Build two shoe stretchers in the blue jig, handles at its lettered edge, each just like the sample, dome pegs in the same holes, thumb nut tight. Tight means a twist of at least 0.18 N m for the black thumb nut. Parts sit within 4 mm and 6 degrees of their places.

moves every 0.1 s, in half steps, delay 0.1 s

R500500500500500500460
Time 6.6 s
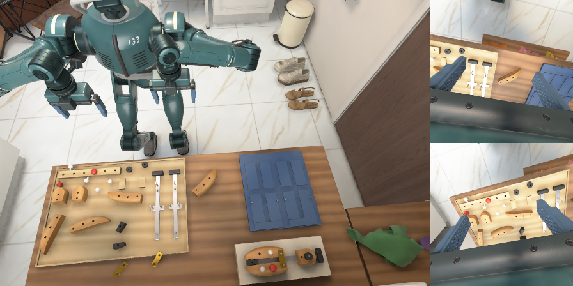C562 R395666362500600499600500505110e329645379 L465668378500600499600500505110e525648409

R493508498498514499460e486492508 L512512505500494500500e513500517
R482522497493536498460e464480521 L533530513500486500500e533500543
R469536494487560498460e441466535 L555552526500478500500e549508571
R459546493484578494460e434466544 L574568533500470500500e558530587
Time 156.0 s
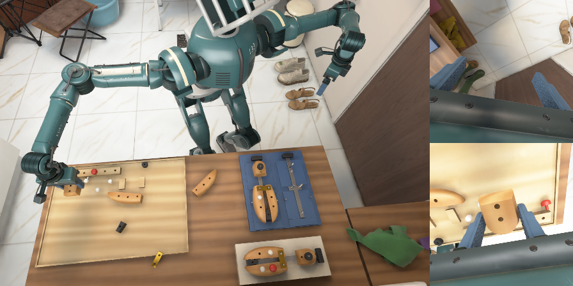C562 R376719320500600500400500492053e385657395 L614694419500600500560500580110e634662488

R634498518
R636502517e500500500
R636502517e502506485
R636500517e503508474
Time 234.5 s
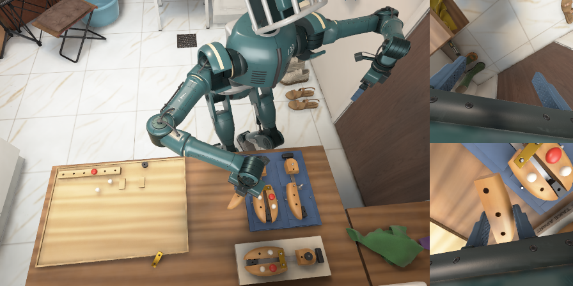C562 R531716314500600500589500455037e463664345 L648694412500600500568500574110e675663479

R627500499500464500500e608490463
R627500499499464498500
R628500497499464498500
R629498499499464498500
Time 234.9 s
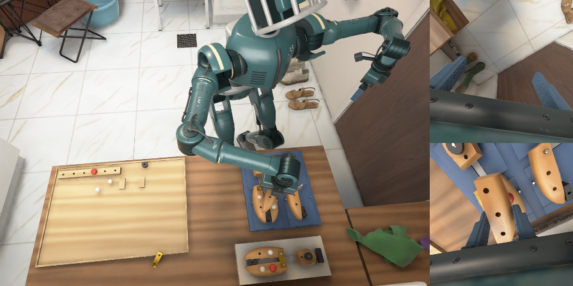C562 R558717314500600500598500479037e487663338 L648694412500600500567500574110e675664478

R627500499498464501500
R625504500498464499500
R618510498499466498500
R584526497499476498500
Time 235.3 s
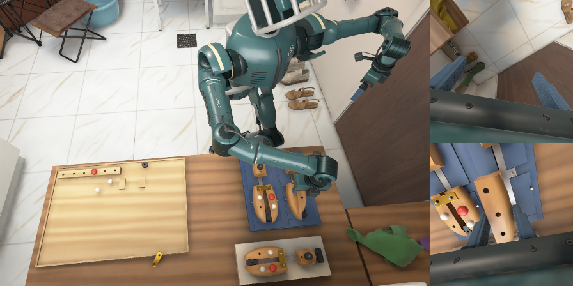C562 R583717314499600500600501505037e513665340 L648694412500600500568500574110e675663478

R546540499498486499500
R514534498
hold
hold
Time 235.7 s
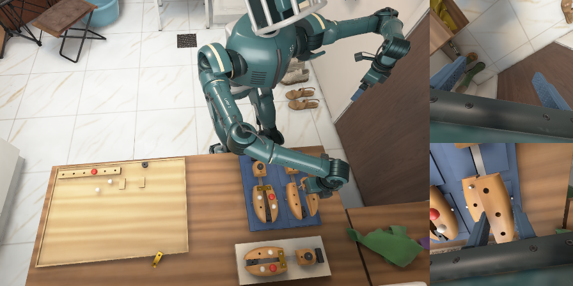C562 R590723314500600499599500511037e519668341 L648694412500600500568500574110e675663478

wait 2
R500506500
R501512502
R500516500
R500516500
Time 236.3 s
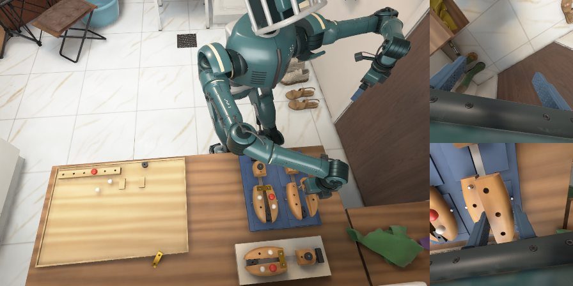C562 R590725314500600499599500511037e519669341 L648695412500600500568500574110e675663479

R499522498
R500530500
R500534500
R500536500
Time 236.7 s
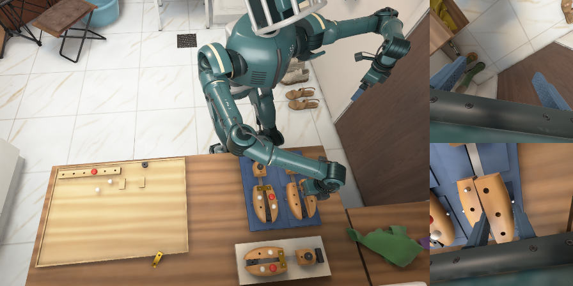C562 R590730314500600499599500511037e520672341 L648695412500600500568500574110e675663479

R500534500
R500532500
R498520501
R500506500498500501500
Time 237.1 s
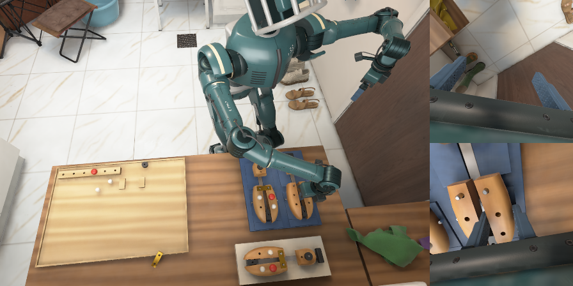C562 R590737314500600499599500511037e520675342 L648694412500600500568500574110e675663478

hold
hold
R500504500500500500514
R500504500501500502506
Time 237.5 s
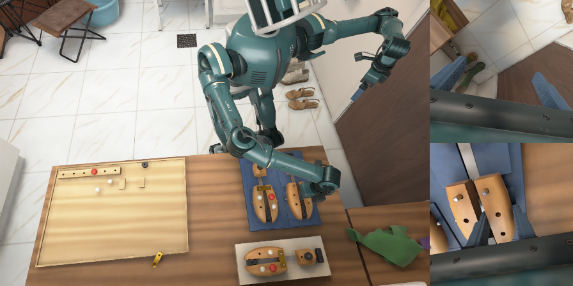C562 R590737314500600499599500511038e520675342 L648694412500600500568500574110e675663479

hold
hold
R498486499
R498456499500500500500
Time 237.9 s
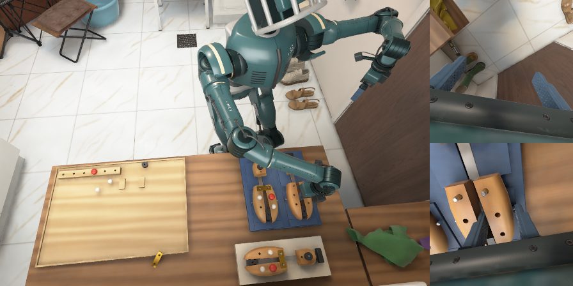C562 R590737314499600499599501511043e520674342 L648695412500600500568500574110e675663479

R484426501500504500500
R454414505500512500500
R419430509500520500486
R389464511500526500500
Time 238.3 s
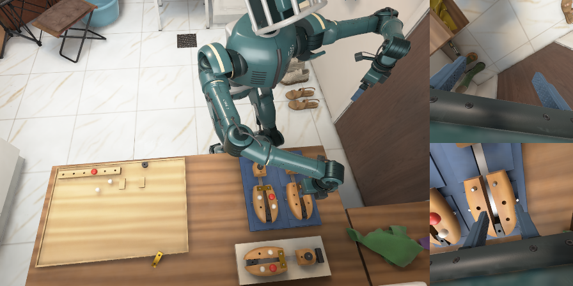C562 R583722314499600499600501506043e509666339 L648695412500600500568500574110e675663479

R373492513502530499500
R368500513502532499500e368490502
R368500513502532499500e371492514 Le501496502
R369500515502530501500
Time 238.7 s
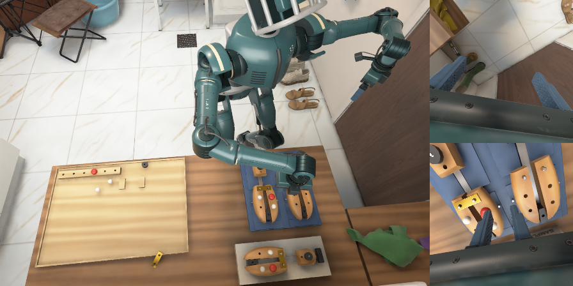C562 R558720316500600499599500484029e482664339 L648695412500600500568500574110e675663479

R367502515502530501500
R366504513501532502500
R368500513501532502500
R368500513501532502500
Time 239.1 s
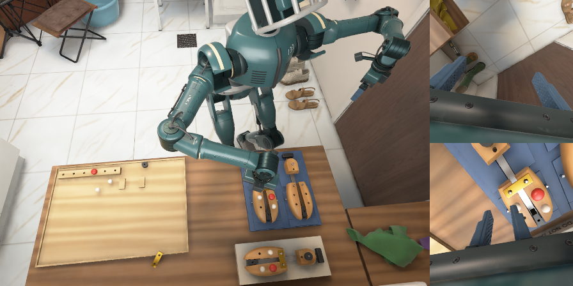C562 R530720319500600499593500463029e457666348 L648695412500600500568500574110e675663479

R368500513502532499500
R368500513502532499500
R369500515501530502500
R371500514501530502500
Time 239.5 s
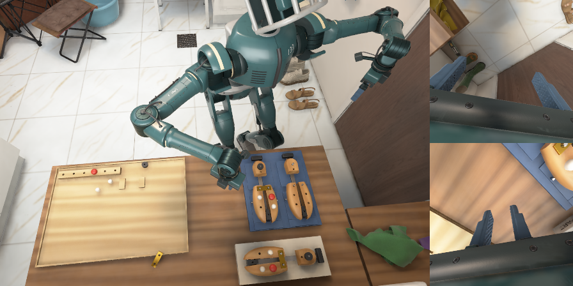C562 R503720321500600499582499443029e437668364 L648694412500600500568500574110e675663479

R371500514500532500500
R368500513500532500500
R368500513501530502500
R370500512501530502500
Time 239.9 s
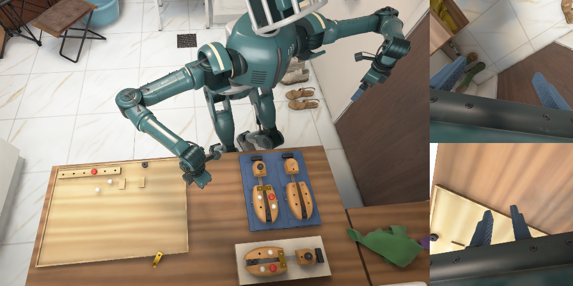C562 R476720324500600499567499426029e424670383 L648694412500600500568500574110e675663479

R370500512501532502500e471514575 Le500498500
R370500512501532502500e479518571
R370500512500530500500
R370500512500530500500
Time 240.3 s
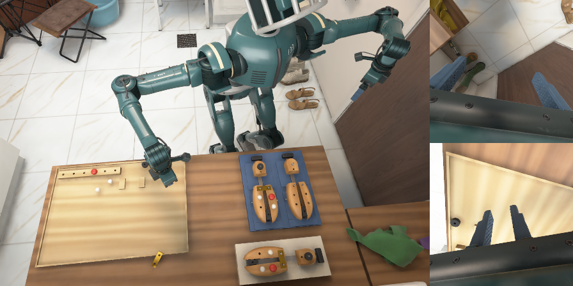C562 R449720327500600499549499413029e419672398 L648694412500600500568500574110e675662479

R368500513501530502500
R368498513501532502500
R370498512501532502500e498506521
R370498512501530502500e500506506
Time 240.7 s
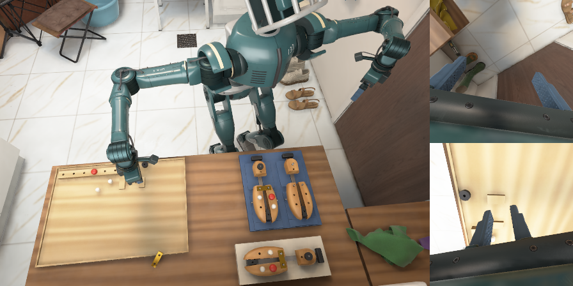C562 R421720329500600500528500404029e418673404 L648695412500600500568500574110e675663479

R377514512501528502500e501502502
R385538512500528500500e501502489
R413558508499522502500
R452564501499512502500
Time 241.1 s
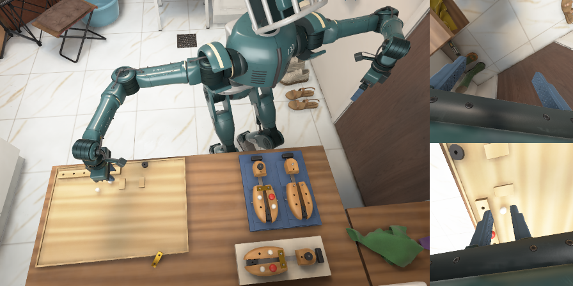C562 R396725332501600500508500400029e418673403 L648695412500600500568500574110e675663479

R485552498
R498526499
hold
hold
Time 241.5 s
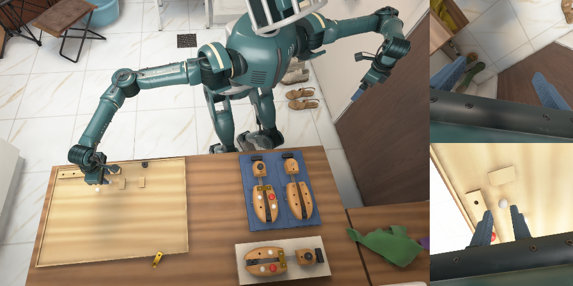C562 R393733332500600500505500400029e419673403 L648694412500600500567500574110e675663479

hold
R503516497
R505530496
R505536496
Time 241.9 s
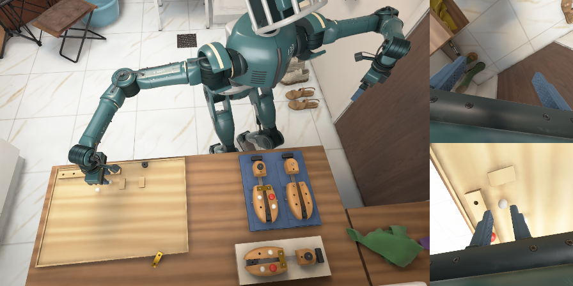C562 R393736332500600500505500400029e419673402 L648695412500600500568500574110e675663479

R502530499
R500520500
hold
R500502500
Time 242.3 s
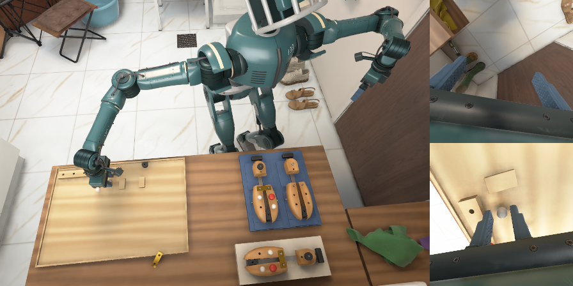C562 R394741331500600500505500400029e419674401 L648694412500600500568500574110e675663479

hold
R500500500500500500471
hold
hold
hold
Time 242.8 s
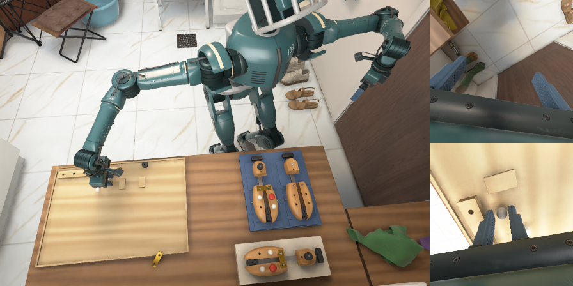C562 R394741331500600500505500400016e419674401 L648695412500600500568500574110e675663479

hold
hold
R500484500
R500454500
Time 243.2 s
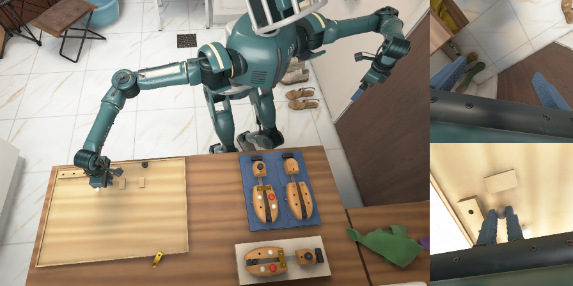C562 R394740331500600500505500400016e419673401 L648694412500600500568500574110e675663479

R500434500e499498511
R500430500e500498506
R500446500
R502472499
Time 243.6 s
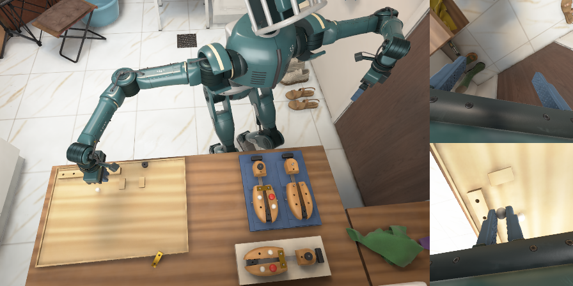C562 R394727331500600500505500400016e418673403 L648694412500600500567500574110e675663479

hold
hold
hold
R510472499500496500500
R528446496500492500500
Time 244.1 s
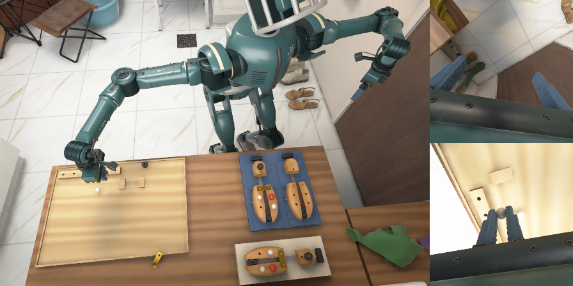C562 R394726331500600500505500400016e418672403 L648695412500600500568500574110e675663479

R569448493500484500500e500502506
R607472488500474500500e499508504
R629490486500468500500
R634498487501466498500
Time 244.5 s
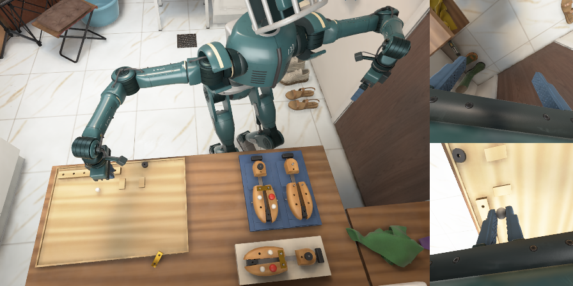C562 R410717330499600500519500402016e418673404 L648694412500600500568500574110e675662479

R634500489501466498500
R635502486501466498500
R635502486501466498500e509500458
R635502486501466498500
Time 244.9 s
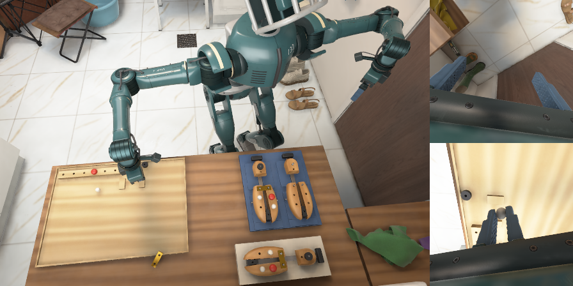C562 R437717327499600500542500409016e419672398 L648695412500600500568500574110e675663479

R634500487499468498500
R634500487499468498500
R634502487501466498500
R634502487501466498500
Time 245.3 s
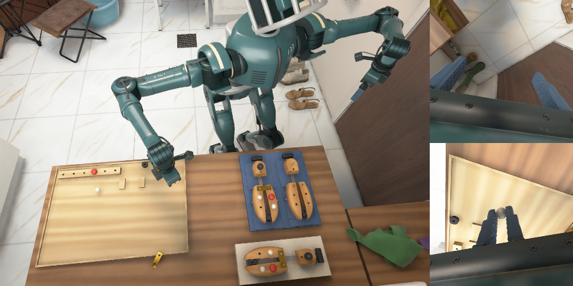C562 R465716325499600500563500422016e424670384 L648694412500600500567500574110e675663479

R634502487499466498500
R634500487499468498500
R632500487500468500500e568484410
R632500487500466500500e577482412
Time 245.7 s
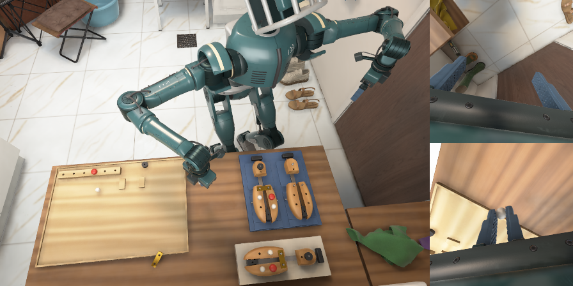C562 R493717322500600500579500439016e436668365 L648694412500600500568500574110e675662479

R631500485499466498500e583482418
R632500487499468498500
R632500487499468498500
R632502487499466498500
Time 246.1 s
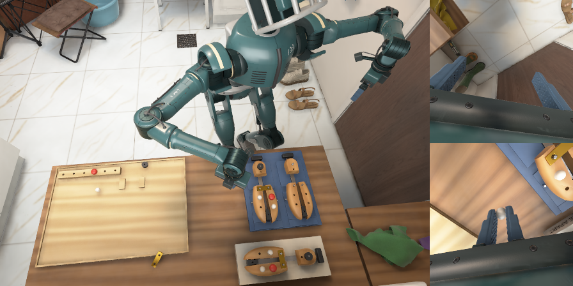C562 R520716320500600500592500460016e455665349 L648694412500600500568500574110e675663479

R631502485499466498500
R631500485500466500500
R632500487500468500500
R632502487499468498500
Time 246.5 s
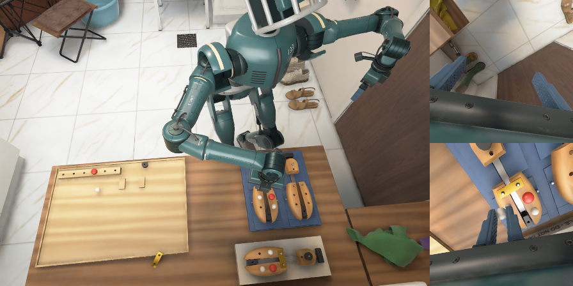C562 R548717317499600501599501483016e480665339 L648694412500600500568500574110e675663479

R629510486498468499500
R619524487498470499500
R583544491498478499500
R540554495499488498500
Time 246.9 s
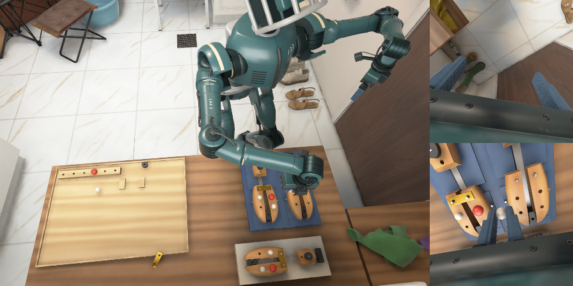C562 R574720315499600501600501505016e504667338 L648695412500600500568500574110e675663479

R511538495
hold
hold
hold
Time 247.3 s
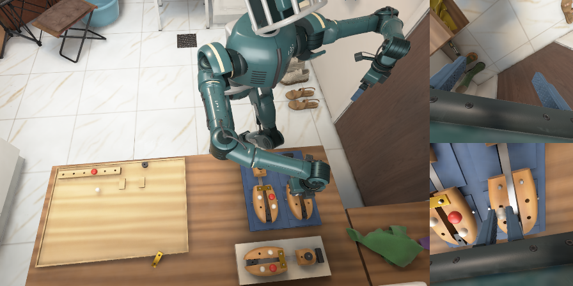C562 R577726315500600500600500508016e505670338 L648694412500600500568500574110e675663479

hold
hold
R500508500
R501514502498500501500
R500516500
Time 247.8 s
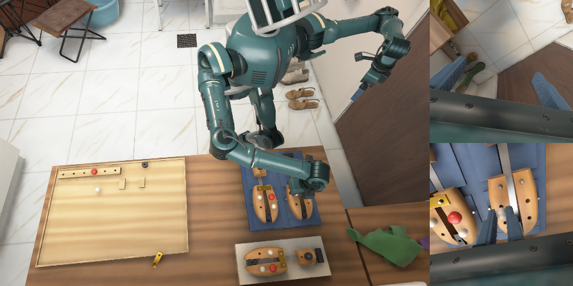C562 R577728315500600500600500508016e505670338 L648695412500600500568500574110e675663479

R499516498
R499520498
R500524500e500502500
R500516500e502500499 Le501504498
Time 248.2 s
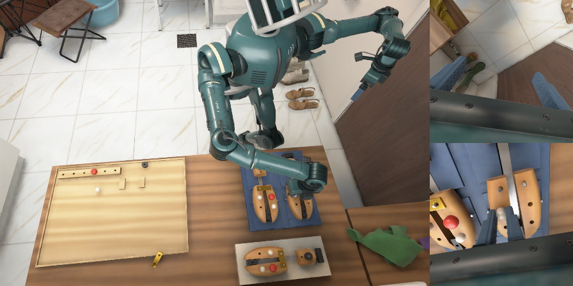C562 R577731314500600499600500508016e505671338 L648695412500600500568500574110e675663479

hold
hold
hold
R500508500500500500515
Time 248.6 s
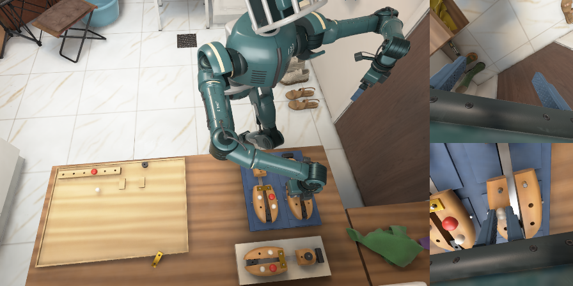C562 R577731314500600499600500508016e506671338 L648695412500600500568500574110e675663479

R500508500500500500508
hold
hold
R500498500
R500472500
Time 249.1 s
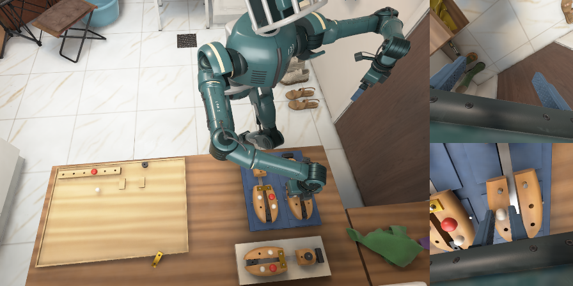C562 R577732314500600499600500508024e506671338 L648695412500600500568500574110e675663479

R492444500500504500514
R457436510500526500500
R417452522502550499500
R389472526502566499500
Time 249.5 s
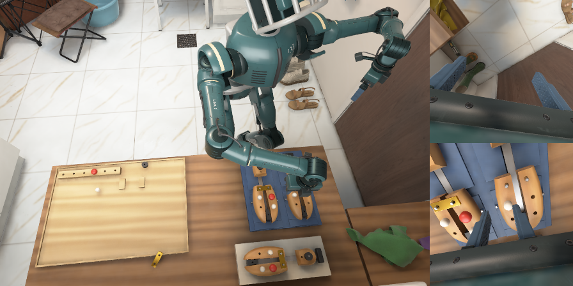C562 R568721317500600499600500491038e496666337 L648695412500600500568500574110e675663479

R379488528500574500500
R374498532501576502500
R372500532502576501500
R372500532502578501500
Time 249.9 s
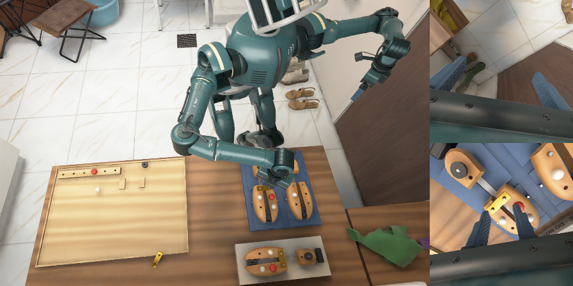C562 R543720322500600499581499442038e470666342 L648695412500600500568500574110e675663479

R374500532501578502500
R374500532501576502500
R374500532502576501500
R372500532502578499500
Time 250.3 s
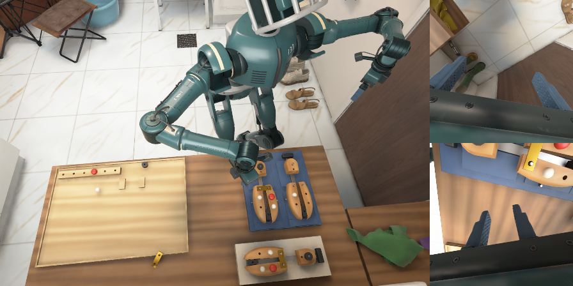C562 R517720329500600499539499408038e446667355 L648695412500600500568500574110e675663479

R372500532501578502500
R374500532501576502500
R374500532501576502500
R373500530501576502500
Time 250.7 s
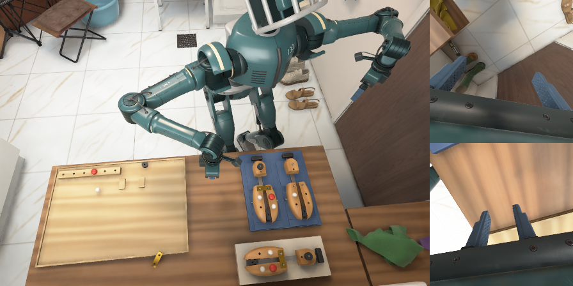C562 R490720335500600499484499401038e427669377 L648695412500600500568500574110e675663479

R376500531501574502500e451516618
R376500531502574499500e462522615 Le501498502
R374500532502576499500e474520612
R375500529501576502500e484512602
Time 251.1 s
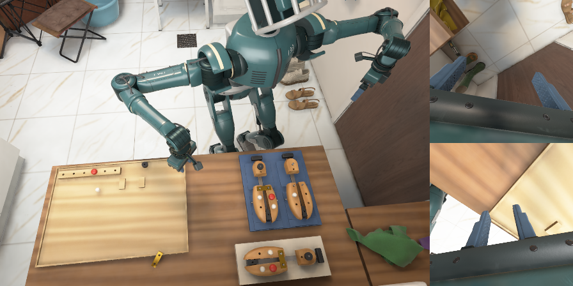C562 R464720341501600500435501424038e419673401 L648694412500600500568500574110e675663479

R373500530501574504500e491514594
R375500529501574502500
R378508531501574502500
R389536527501566502500
